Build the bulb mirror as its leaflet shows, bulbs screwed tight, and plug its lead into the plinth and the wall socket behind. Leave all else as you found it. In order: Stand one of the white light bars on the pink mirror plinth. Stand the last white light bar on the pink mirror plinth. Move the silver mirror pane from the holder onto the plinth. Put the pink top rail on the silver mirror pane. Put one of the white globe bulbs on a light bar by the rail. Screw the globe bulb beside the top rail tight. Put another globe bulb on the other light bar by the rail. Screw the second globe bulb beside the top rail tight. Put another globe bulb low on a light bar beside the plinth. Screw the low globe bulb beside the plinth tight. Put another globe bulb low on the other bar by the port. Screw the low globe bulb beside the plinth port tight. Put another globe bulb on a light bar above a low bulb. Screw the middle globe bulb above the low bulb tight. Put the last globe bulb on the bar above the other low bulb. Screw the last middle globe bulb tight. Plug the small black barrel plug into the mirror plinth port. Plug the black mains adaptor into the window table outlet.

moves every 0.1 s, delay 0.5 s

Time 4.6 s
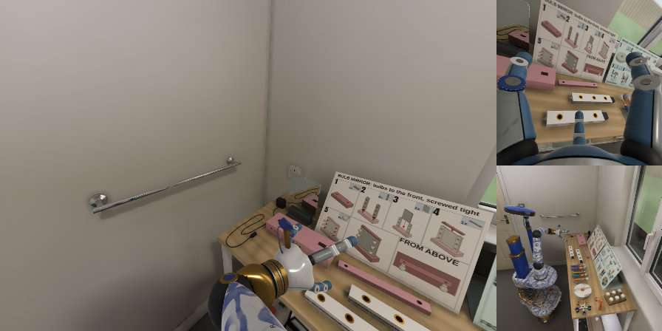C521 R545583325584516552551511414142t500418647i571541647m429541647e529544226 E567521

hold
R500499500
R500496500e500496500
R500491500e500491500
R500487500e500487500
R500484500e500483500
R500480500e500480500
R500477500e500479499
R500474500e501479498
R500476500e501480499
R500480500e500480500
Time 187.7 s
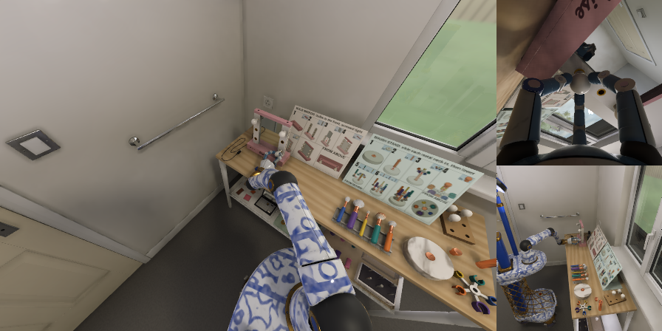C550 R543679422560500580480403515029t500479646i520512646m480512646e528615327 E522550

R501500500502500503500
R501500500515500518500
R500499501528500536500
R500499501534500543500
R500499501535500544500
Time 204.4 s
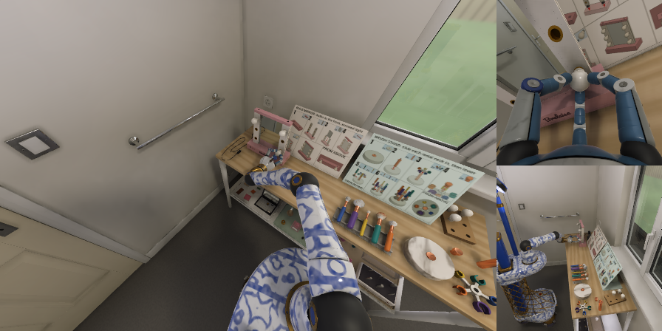C550 R542677423561510578528590466026t500479646i519512646m484511646e548620329 E522550

R503500502502501502500
Ri492496496m504495497
hold
R500500500
hold
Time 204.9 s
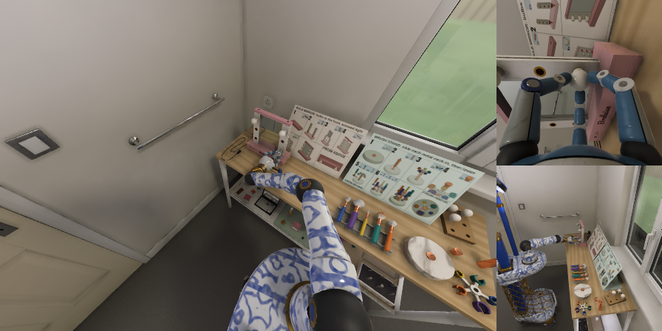C550 R542677423561510578457587523026t500478646i520511646m485511646e554628327 E522550

R501500501
hold
R500500500
Ri493497498m504496499
hold
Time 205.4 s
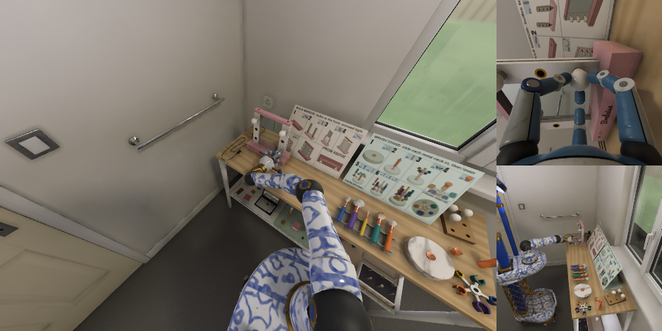C550 R542677423562509578456586525026t500478646i520511646m484510645e553628327 E522550

hold
hold
R500500500
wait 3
Rt500503499i496498498m502498499
Rt500501500i499500500m501500500
Rt500499500i501500500m499500500
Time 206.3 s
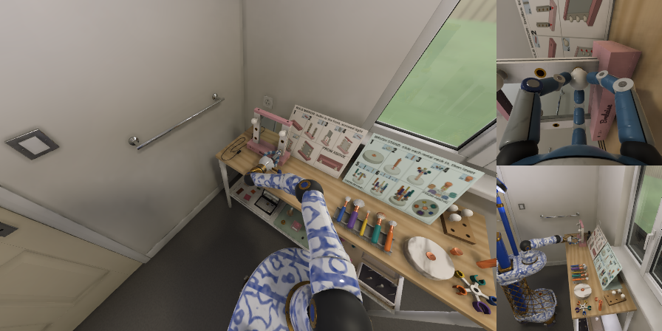C550 R542677423562509578456586525025t500477646i519510646m484509646e553628327 E522550

Rt500498500i501501500m498501500
Rt500498500i502501500m498501500
Rt500497500i502502500m497501500
Rt500495500i505503500m493504500
Rt500496500i505504500m493504500
Ri503502500
hold
R501499500494499493500
R504499501481496476500
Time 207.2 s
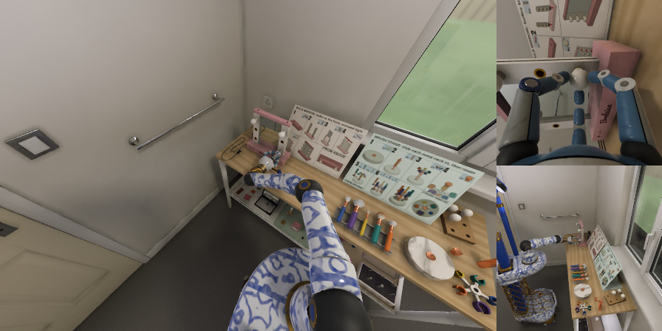C550 R542677423562509578456586525031t500475647i522512646m482510646e553628327 E522550

R505499502470493462500
R503498501466493457500
R501498500465494455500
R500499500465494456500
R501499500465494456500
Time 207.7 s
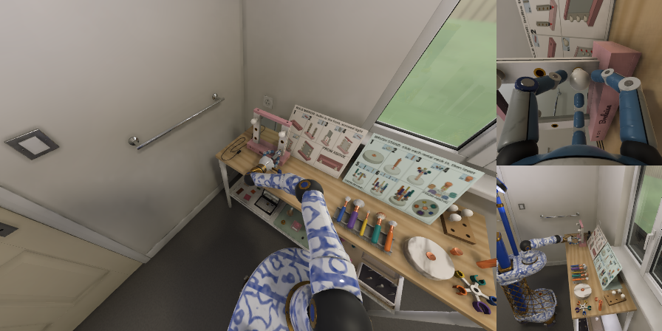C550 R542677423562510578459589521042t500471647i526515646m475514646e553628327 E522550

R501499499465494456500
R500499500465494455500
R500499500466494456500
R500499500465494456500
R500499500465494456500
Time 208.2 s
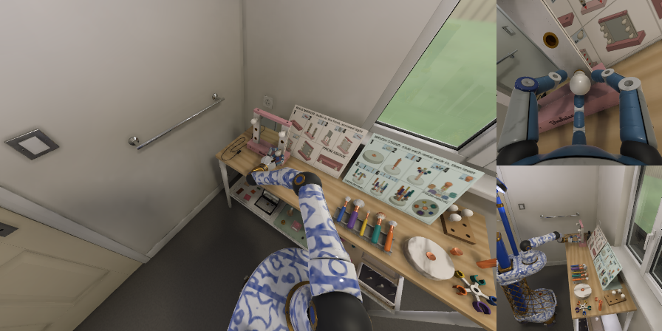C550 R543677424560511580536585461042t500471647i526515646m475514646e549618329 E522550

R500500500465494455500
R500500500466493455500
R499500500466493456500
R500500500466494455500
R500500500466494456500
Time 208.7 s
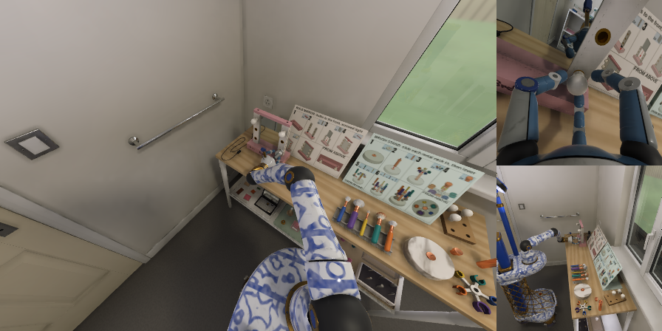C550 R544677423560513579580493440042t500471647i526515646m475514646e540611329 E522550

R500500499465493456500
R500500499471494463500
R500500500485497480500
hold
hold
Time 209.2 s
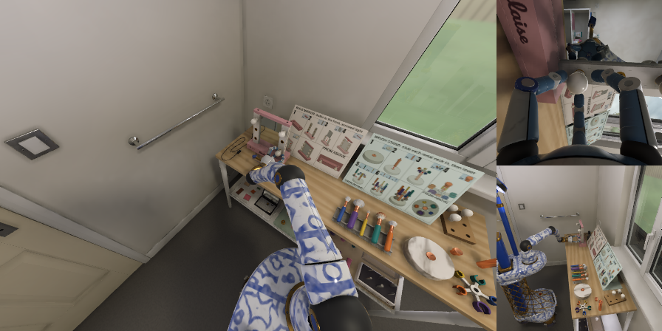C550 R544677424561512579546414478042t500471647i526515646m475514646e531608328 E522550

Rt500502500i499499500
Rt500505500i496498500m503498500
Rt500505500
Rt500505500i496498500m503498500
Rt500500499i496498500m504498500
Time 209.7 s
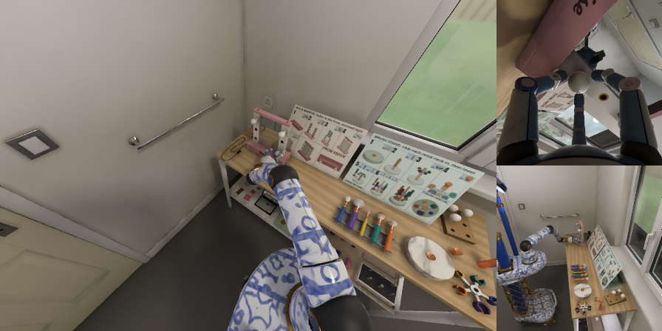C550 R544677424561512579487404525042t500471647i526515646m475514646e527607327 E522550

Ri496498500
Rt500499500i501500500m504498501
Rm504498500
Rm504498500
Rt500501499i498499499m502499499
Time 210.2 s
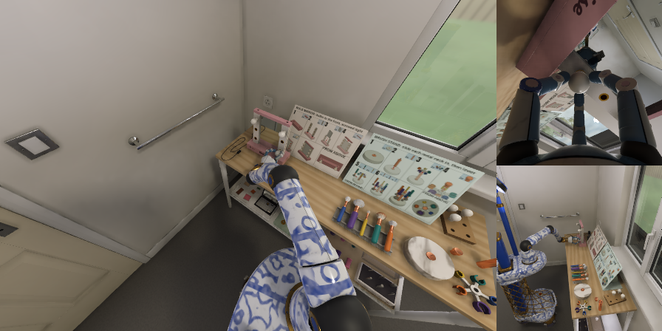C550 R544677424561512579488404524034t500475647i522513646m478512646e527607327 E522550

Rt500505498i493496497m505497497
Ri492496497m506496497
R500500499501501501500t500506498i492496497m507496496
R499500499511503515500t500507498i492495497m508495496
R498500499525506533500i491495497m509495496e513504503
R498500499533507542500t500508498m509494496
R499500500535507544500t500509497i490494496m511493495
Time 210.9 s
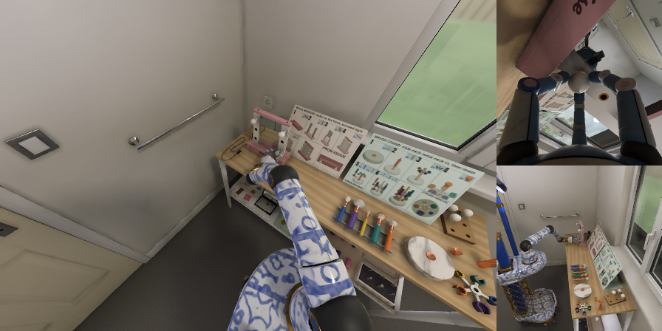C550 R544677424561512579488404524031t500474646i521512646m483510646e527607327 E522550

R498499500535506545500t500510496i488493495m512492494
R498499500535506545500t500510496m513492493
R498498500535507544500
R498498500535507544500i490492495m515492492
R498497500536507545500
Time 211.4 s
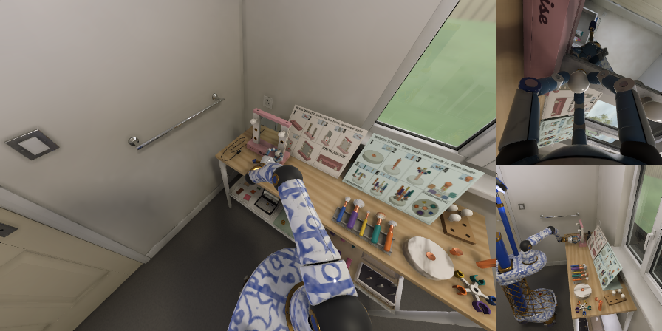C550 R543677423562513578529405492029t500475646i520511646m483510646e531609328 E522550

R498497500536507545500
R498497499535507544500
R498497499535507544500
R498498499535507544500i490490495m515489491
R499498500534507544500
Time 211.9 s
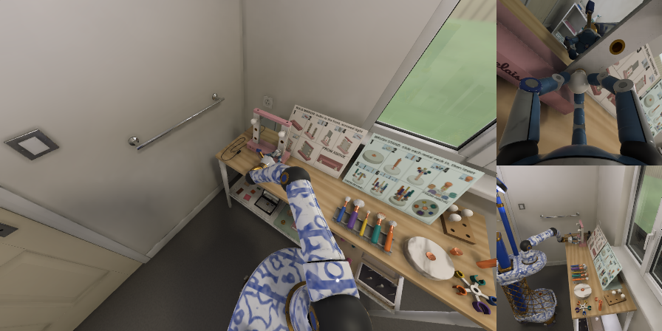C550 R543678423562513578577469444028t500476646i518512646m482510647e538612328 E522550

R499498499535507545500
R499498499535507544500t500507497i487490493
R498499499535507544500
R499499499534507543500
R499499499522504529500i486491492m511489492
